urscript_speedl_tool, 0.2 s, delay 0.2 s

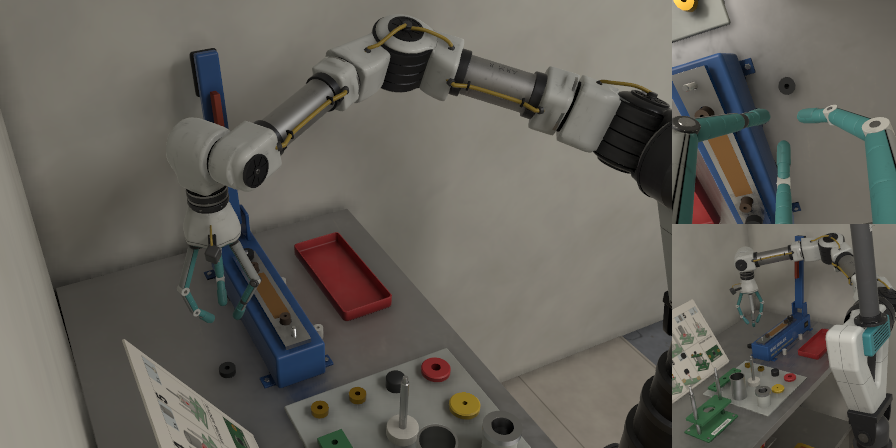R -191 799 913, 0 100 0, -94 0 35, 34, tips 0 -24 200, 20 11 200, -20 11 200. Base. Camera 918, -1 57 82, 100 1 0

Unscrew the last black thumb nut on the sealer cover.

speedl(in_tool([-0.118, 0.123, 0.006, 0.02, -0.03, 1.73]), a=5)
rq_move(206)
set_thumb([0.000, 0.000, 0.000])
set_index([0.000, 0.000, 0.000])
set_middle([0.000, 0.000, 0.000])
set_base([0.000, 0.000, 0.00])
